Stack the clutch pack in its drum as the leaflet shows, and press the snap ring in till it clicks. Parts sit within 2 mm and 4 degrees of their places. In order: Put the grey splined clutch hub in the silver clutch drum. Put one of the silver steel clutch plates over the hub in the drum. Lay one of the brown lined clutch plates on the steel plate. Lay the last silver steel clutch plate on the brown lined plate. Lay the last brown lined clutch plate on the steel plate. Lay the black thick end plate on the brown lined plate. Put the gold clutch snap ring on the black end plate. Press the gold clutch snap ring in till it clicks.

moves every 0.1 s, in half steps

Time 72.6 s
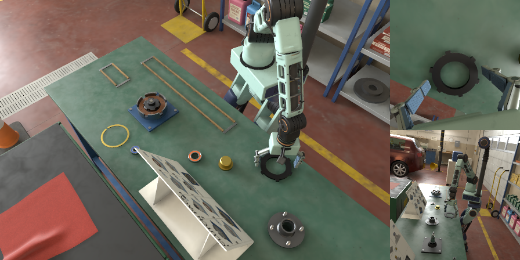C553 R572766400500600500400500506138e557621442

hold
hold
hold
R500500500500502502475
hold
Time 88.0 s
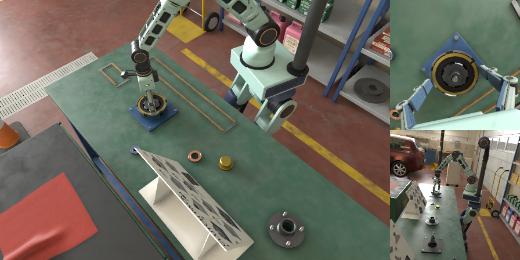C553 R443753475500600500476500597134e502619487

hold
R500496500
R500490500
R500486500
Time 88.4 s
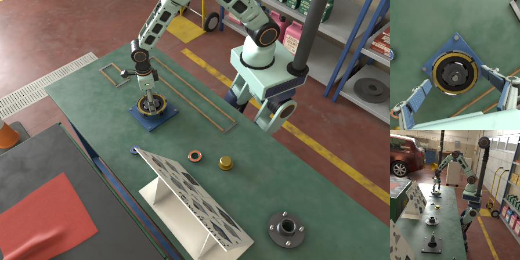C553 R443751475500600500476500597134e503618487

R500486500
R500490500
R500494500
hold
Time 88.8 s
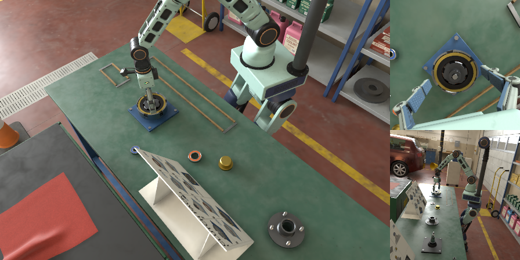C553 R443749475500600500476500597134e504617487

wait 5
R500500500500500500462
hold
hold
hold
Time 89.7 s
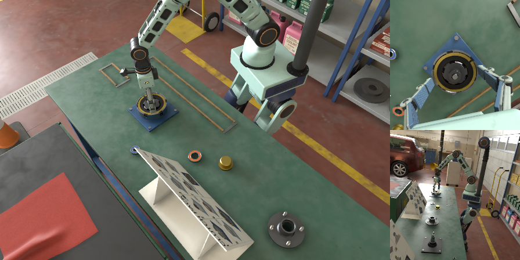C553 R443749475500600500476500597116e504617487

hold
hold
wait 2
R500502498
R502510498
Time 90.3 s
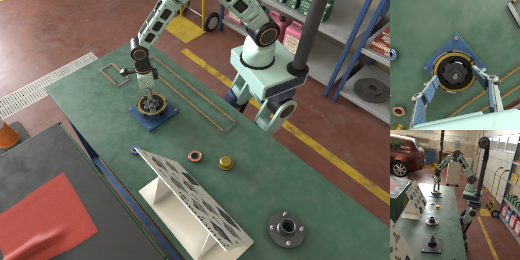C553 R443749475500600500476500597096e504617487

R502516500
R502518500
R500518500
R500526500
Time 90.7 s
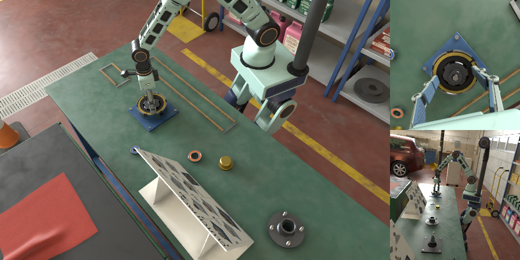C553 R444751475500600500476500597097e503618487

R500528500
R500528500502500500497
R500528500
hold
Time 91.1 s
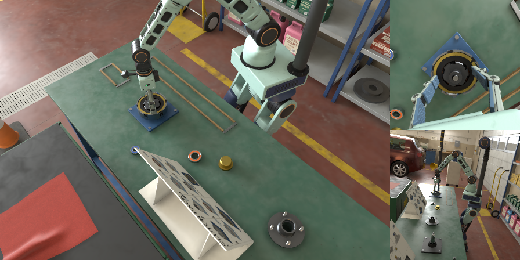C553 R444752475499600500476500597098e502618486

R500528502500500498500
hold
hold
hold
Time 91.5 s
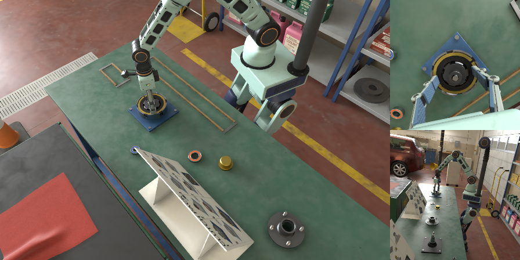C553 R444752475499600500476500597097e502618487

hold
R500514500502500498503
R500498500
R502468500
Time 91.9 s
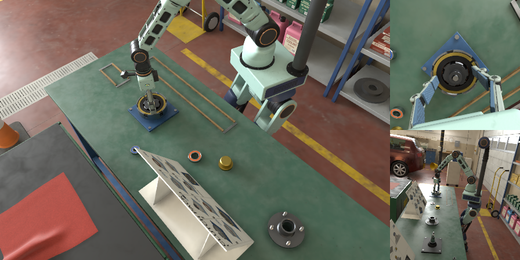C553 R444751475501600501476500597101e503618487

R504434502
R512424503
R518430505
R526438507500500500500
